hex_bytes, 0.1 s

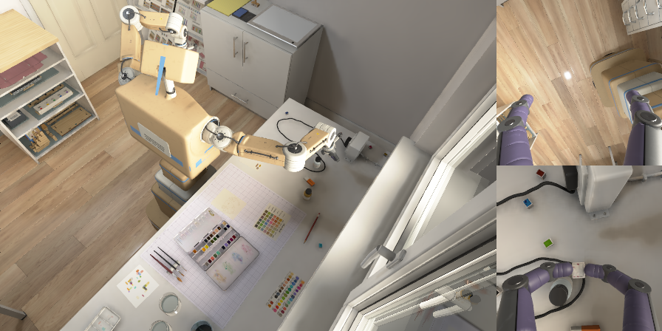R 446 1318 932, 34 90 26, 60 0 -80, 13, tips 0 -16 130, 0 14 131. L -320 1214 1429, 0 100 0, 53 0 -85, 126, tips 0 75 146, 0 -74 147. Base. Camera 1406, 2 84 55, 100 -2 0

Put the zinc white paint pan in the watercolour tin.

7FD7FC7F7809804811EAB800800800800800800800800800800800800000800800800800800800800800800
